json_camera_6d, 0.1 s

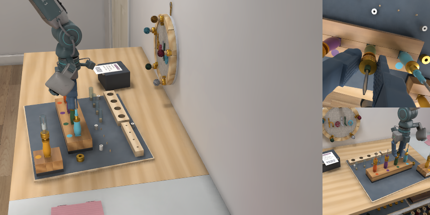R -294 -9 1354, -4 86 50, 27 49 -83, 23. Base. Camera 822, 4 -86 -51
{"arm": {"position": [-0.294, -0.009, 1.354], "rotation": [0.961, -0.106, 0.255, 0.273, 0.491, -0.827], "gripper": 0.023}, "base": [0.000, 0.000, 0.000]}

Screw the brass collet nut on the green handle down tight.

{"arm": {"position": [-0.297, -0.009, 1.354], "rotation": [0.999, 0.024, 0.041, 0.023, 0.508, -0.861], "gripper": 0.000}, "base": [0.000, 0.000, 0.000]}
